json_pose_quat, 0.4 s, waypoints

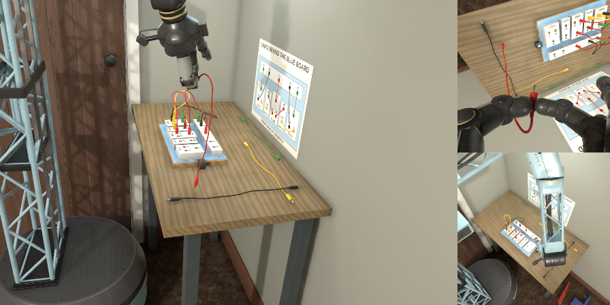R 425 -383 336, 33 29 -90, 19 91 37, 3, tips 0 -14 159, 30 95 176, 0 12 160, -30 103 173. Camera 265 -1342 616, 24 86 -44, 97 -23 8
{"arm": {"position": [0.425, -0.383, 0.336], "rotation": [0.150, 0.125, 0.966, 0.170], "gripper": 0.003, "thumb": [0.000, -0.014, 0.159], "index": [0.030, 0.095, 0.176], "middle": [0.000, 0.012, 0.160], "ring": [-0.030, 0.103, 0.173]}}

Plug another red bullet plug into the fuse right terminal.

{"arm": {"position": [0.424, -0.358, 0.229], "rotation": [0.244, 0.024, 0.955, 0.168], "gripper": 0.000, "thumb": [0.000, 0.001, 0.148], "middle": [0.000, -0.012, 0.145], "ring": [-0.030, 0.108, 0.170]}}
